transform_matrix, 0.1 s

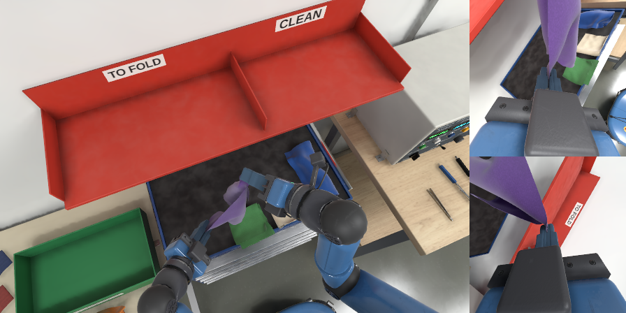R 605 52 411, 78 45 -43, 8 61 78, 2. L 571 184 251, 62 -60 -51, -78 -39 -49, 6. Base. Camera 390 156 991, 42 -14 -90, -37 -93 -2
right matrix: -0.617 0.082 0.782 0.605 0.650 0.614 0.448 0.052 -0.444 0.785 -0.433 0.411; gripper: 0.002
left matrix: -0.096 -0.783 0.615 0.571 -0.700 -0.386 -0.600 0.184 0.707 -0.489 -0.511 0.251; gripper: 0.006
base: 0.000 0.000 0.000

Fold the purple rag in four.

right matrix: -0.591 0.168 0.789 0.595 0.726 0.538 0.429 0.063 -0.352 0.826 -0.440 0.401; gripper: 0.000
left matrix: -0.106 -0.749 0.654 0.566 -0.773 -0.352 -0.528 0.214 0.625 -0.562 -0.542 0.260; gripper: 0.004
